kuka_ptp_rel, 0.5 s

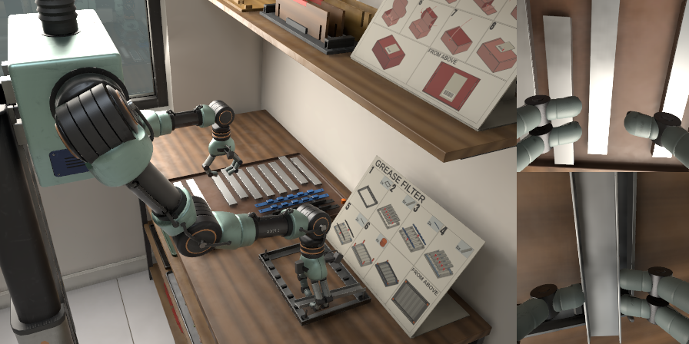R joints 23 -8 54 -20 -80 97, 524 -212 29, -1 -22 -98, 0 -98 22, 23, tips 0 -21 129, 12 19 130, -12 19 130. L joints 15 19 71 19 -87 -6, 493 386 72, 0 0 -100, -100 -1 0, 32, tips 0 25 129, 12 -24 130, -12 -24 131. Torso joints 945. Base. Camera 28 -943 974, 35 77 -53, 92 -40 2

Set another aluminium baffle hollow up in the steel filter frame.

R: PTP_REL {A1 -0.17, A2 -0.06, A3 -0.93, A4 -0.16, A5 1.53, A6 0.00}
R: GRIP(8.1)
L: PTP_REL {A1 0.60, A2 -0.76, A3 -4.41, A4 -0.69, A5 3.66, A6 -1.11}
L: GRIP(32.6)
